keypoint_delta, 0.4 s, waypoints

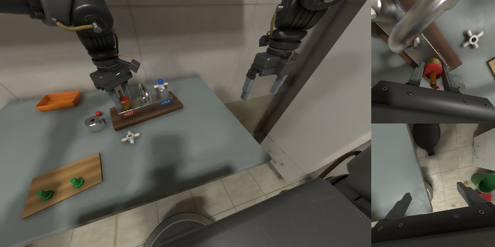R 250 225 367, 0 100 0, 95 0 31, 110. L -228 269 380, 0 100 0, -38 0 -93, 41. Base. Head -18 45. Camera 343, 0 71 70, 100 0 0

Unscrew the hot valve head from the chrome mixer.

R500500500 L499500500548500516452500485 B500500500
